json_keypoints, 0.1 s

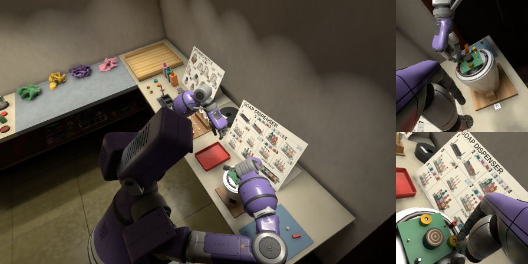R 508 -53 196, 1 0 -100, 81 58 1, 0, tips 12 41 122, 17 54 124, 7 45 63, -10 43 56. L 484 171 261, 0 0 -100, -17 98 0, 10, tips 15 -29 124, 16 -65 125, 7 -43 74, -10 -41 65. Base. Camera 109 -510 1151, 25 63 -74, 87 -48 -11
{"right": {"points": [506.3, -53.3, 315.8, 499.4, -59.0, 195.7, 515.7, -47.4, 195.9], "thumb": [11.9, 40.7, 122.0], "index": [16.6, 54.3, 124.1], "middle": [6.6, 44.8, 62.9], "ring": [-9.9, 42.7, 56.0]}, "left": {"points": [484.4, 171.8, 380.7, 481.6, 186.2, 260.7, 486.8, 156.6, 260.7], "thumb": [15.2, -29.1, 124.4], "index": [15.6, -65.0, 125.1], "middle": [6.5, -43.3, 73.8], "ring": [-10.2, -40.6, 65.4]}, "base": [0.0, 0.0, 0.000]}

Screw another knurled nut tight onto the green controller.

{"right": {"points": [501.6, -46.4, 315.5, 493.9, -52.1, 195.5, 510.1, -40.3, 195.6], "thumb": [17.3, 59.6, 114.1], "index": [20.5, 33.3, 113.7], "middle": [6.6, 44.9, 62.9], "ring": [-9.9, 42.7, 55.9]}, "left": {"points": [482.9, 174.0, 380.8, 480.2, 188.1, 260.8, 485.4, 158.8, 260.9], "thumb": [15.3, -29.8, 124.4], "index": [15.5, -64.0, 125.0], "middle": [5.7, -43.4, 73.9], "ring": [-10.2, -40.6, 65.5]}, "base": [-0.1, 0.1, 0.001]}
